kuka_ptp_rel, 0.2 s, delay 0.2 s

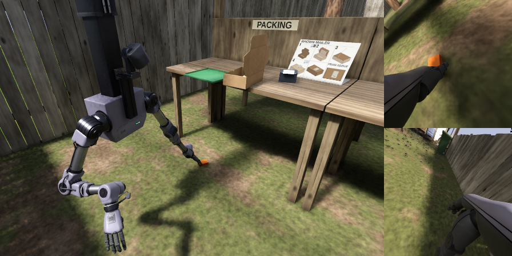R joints -21 26 129 -8 -80 59, 361 -410 429, 7 0 -100, 74 -68 5, 96, tips 15 -12 123, 26 105 124, 5 106 125, -16 106 122, -40 102 103. L joints 2 26 17 30 -16 46, 150 587 50, -9 -31 -95, -27 -91 32, 28, tips 55 -104 75, 30 -140 101, 5 -154 101, -20 -144 98, -44 -123 85. Torso joints 13. Base. Camera 976 -760 1332, -46 75 -48, 86 51 -3

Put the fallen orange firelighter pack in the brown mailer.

R: PTP_REL {A1 -0.02, A2 0.15, A3 -0.02, A4 0.08, A5 0.02, A6 0.10}
L: PTP_REL {A1 -1.68, A2 -0.28, A3 2.56, A4 -2.23, A5 -0.68, A6 2.94}
L: GRIP(27.2)
